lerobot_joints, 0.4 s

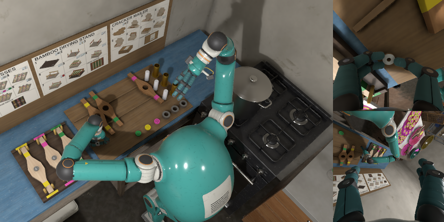R joints 169 53 -50 79 -37 93 154, 182 37 636, 0 67 -75, -64 57 51, 126, tips 0 -75 146, 12 74 147, -12 74 147. L joints 98 89 -80 124 -88 75 -65, 419 285 31, -1 0 -100, -55 -84 0, 17, tips 0 19 130, 12 -16 131, -12 -15 131. Torso joints 397. Base. Camera -300 628 1600, 36 -42 -83, -61 -78 13
{"right_j1.pos": 169.3, "right_j2.pos": 52.6, "right_j3.pos": -50.5, "right_j4.pos": 78.9, "right_j5.pos": -36.6, "right_j6.pos": 93.0, "right_j7.pos": 154.1, "right_grip.pos": 100, "right_thumb_x.pos": 0.0, "right_thumb_y.pos": -74.9, "right_thumb_z.pos": 145.6, "right_index_x.pos": 11.5, "right_index_y.pos": 73.7, "right_index_z.pos": 146.7, "right_middle_x.pos": -11.5, "right_middle_y.pos": 73.7, "right_middle_z.pos": 146.7, "left_j1.pos": 97.7, "left_j2.pos": 88.9, "left_j3.pos": -80.0, "left_j4.pos": 124.0, "left_j5.pos": -88.5, "left_j6.pos": 75.2, "left_j7.pos": -65.3, "left_grip.pos": 14, "left_thumb_x.pos": 0.0, "left_thumb_y.pos": 19.2, "left_thumb_z.pos": 129.6, "left_index_x.pos": 11.5, "left_index_y.pos": -15.6, "left_index_z.pos": 130.7, "left_middle_x.pos": -11.5, "left_middle_y.pos": -15.2, "left_middle_z.pos": 130.9, "t1.pos": 397.4, "forward.pos": 0.0, "left.pos": 0.0, "turn_left.pos": 0.0}

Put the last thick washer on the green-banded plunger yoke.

{"right_j1.pos": 169.3, "right_j2.pos": 52.6, "right_j3.pos": -50.5, "right_j4.pos": 78.9, "right_j5.pos": -36.6, "right_j6.pos": 93.0, "right_j7.pos": 154.1, "right_grip.pos": 100, "right_thumb_x.pos": 0.0, "right_thumb_y.pos": -74.9, "right_thumb_z.pos": 145.6, "right_index_x.pos": 11.5, "right_index_y.pos": 73.6, "right_index_z.pos": 146.8, "right_middle_x.pos": -11.5, "right_middle_y.pos": 73.6, "right_middle_z.pos": 146.8, "left_j1.pos": 98.8, "left_j2.pos": 95.5, "left_j3.pos": -76.7, "left_j4.pos": 113.7, "left_j5.pos": -81.2, "left_j6.pos": 79.8, "left_j7.pos": -82.2, "left_grip.pos": 2, "left_thumb_x.pos": 0.0, "left_thumb_y.pos": 16.5, "left_thumb_z.pos": 128.2, "left_index_x.pos": 11.5, "left_index_y.pos": -13.4, "left_index_z.pos": 129.2, "left_middle_x.pos": -11.5, "left_middle_y.pos": -12.9, "left_middle_z.pos": 129.7, "t1.pos": 397.4, "forward.pos": 0.0, "left.pos": 0.1, "turn_left.pos": 0.0}
